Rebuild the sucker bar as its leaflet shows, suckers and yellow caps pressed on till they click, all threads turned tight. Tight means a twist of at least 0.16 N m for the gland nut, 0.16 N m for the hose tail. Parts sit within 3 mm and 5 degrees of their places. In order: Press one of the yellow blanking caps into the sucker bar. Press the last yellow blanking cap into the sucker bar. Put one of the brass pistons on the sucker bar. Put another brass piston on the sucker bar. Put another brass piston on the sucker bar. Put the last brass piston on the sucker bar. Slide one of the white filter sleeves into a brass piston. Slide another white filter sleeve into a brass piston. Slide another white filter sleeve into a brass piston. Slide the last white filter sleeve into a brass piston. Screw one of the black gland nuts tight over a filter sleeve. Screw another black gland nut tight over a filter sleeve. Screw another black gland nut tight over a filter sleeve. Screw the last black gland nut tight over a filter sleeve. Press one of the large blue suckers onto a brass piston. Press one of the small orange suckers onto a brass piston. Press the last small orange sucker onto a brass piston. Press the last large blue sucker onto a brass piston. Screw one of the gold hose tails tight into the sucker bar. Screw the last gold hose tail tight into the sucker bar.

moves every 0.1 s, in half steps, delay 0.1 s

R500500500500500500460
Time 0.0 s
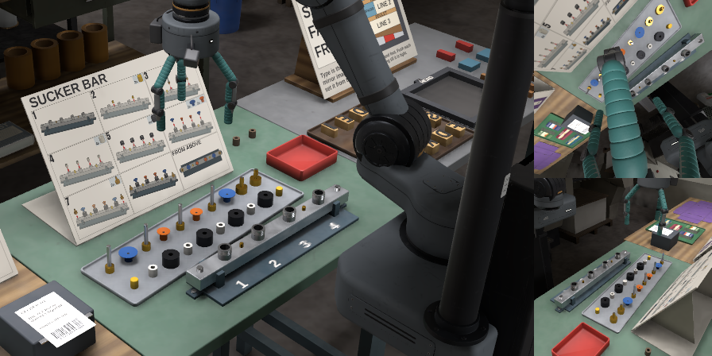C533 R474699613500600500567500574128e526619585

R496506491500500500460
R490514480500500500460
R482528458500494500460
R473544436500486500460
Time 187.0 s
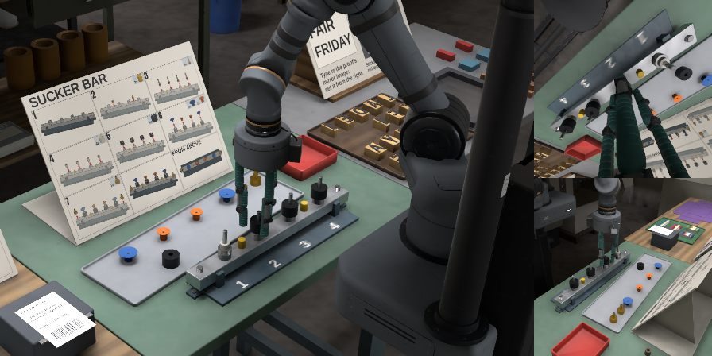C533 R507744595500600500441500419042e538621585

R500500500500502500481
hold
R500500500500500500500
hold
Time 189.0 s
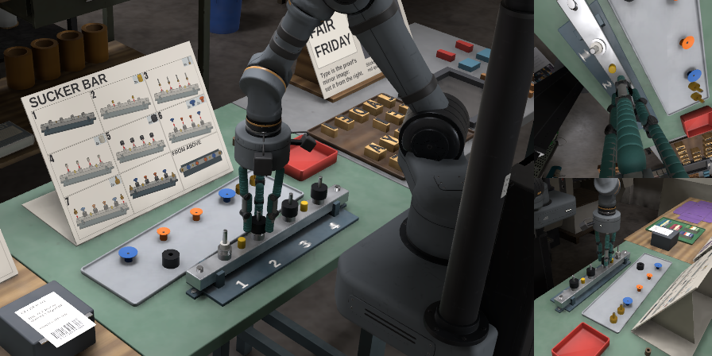C533 R507744595500600500418500557031e538621585

R500500500500610500500
R500500500500610500500
R500500500502610500500
R500500500500610500500
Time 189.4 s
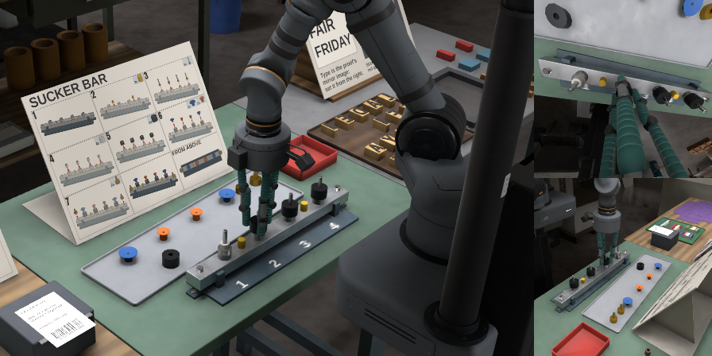C533 R507744595500600500486500599031e537620585

R500500500500610500500
R500500500502610500500
R500500500500612500500
R500500500500610498500e502502500
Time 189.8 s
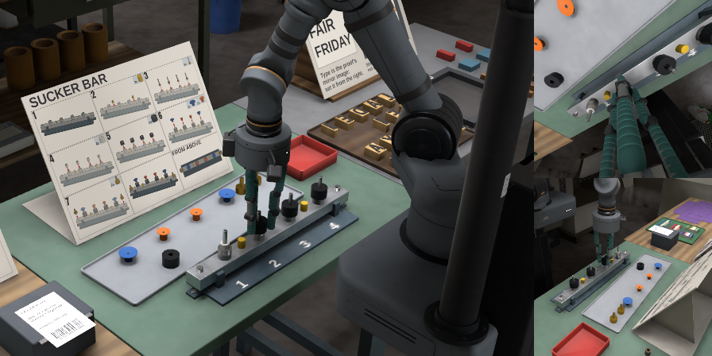C533 R507744595500600500563500577031e537620585

R500500500502610498500
R500500500502610500500
R500500500500610498500
R500500500500610498500
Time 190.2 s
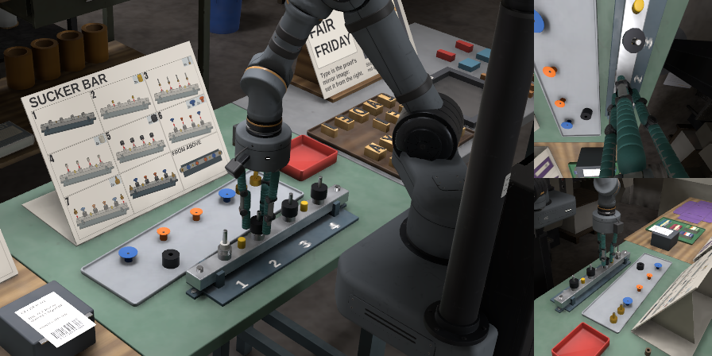C533 R508744595500600500600500506031e537620585

R500500500502610498500
R500500500500610498500
R500500500500610498500
R500500500500610498500
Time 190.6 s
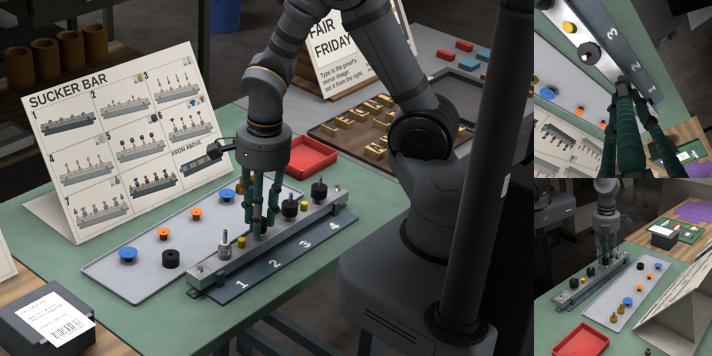C533 R508744595499600500572500431031e536619585

R500500500500612498500
R500500500500606498500
R500500500500584498500
R500500500500560498510
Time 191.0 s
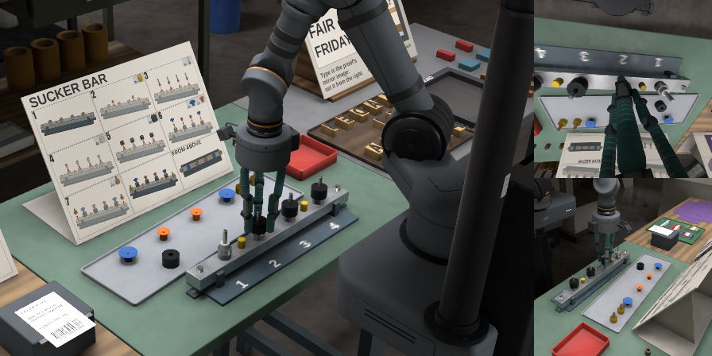C533 R508744595499600500502500400031e535619585

R500500500500532498500
hold
R500500500
R500500500500494500500
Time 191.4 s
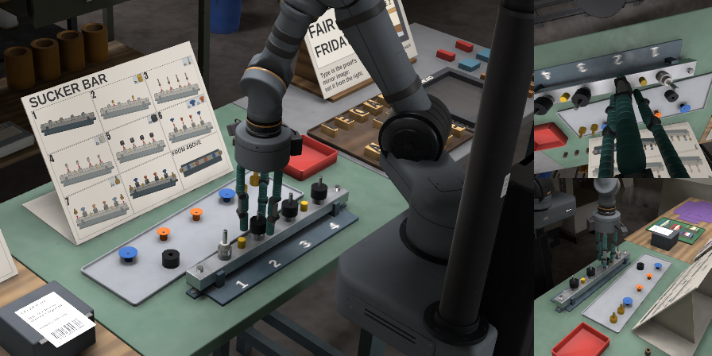C533 R507744595500600500481500402042e534618585

R500500500500468500500
R500500500500436500500
R500500500498410500500e511504504
R500500500498398500500
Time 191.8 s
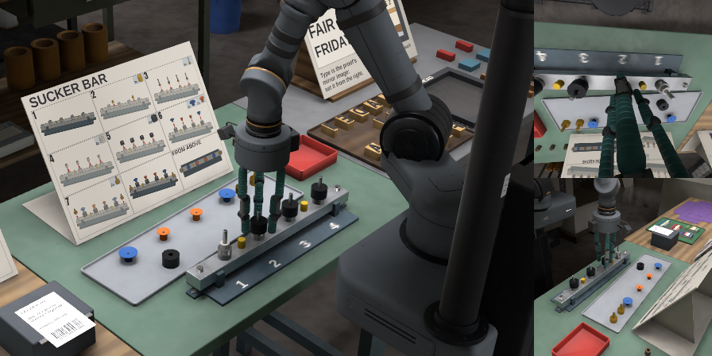C533 R507744595500600500514500401042e534618585

R502500500500392500500
R500500500500390500500
R498500500500388500500
R500500500500388500500
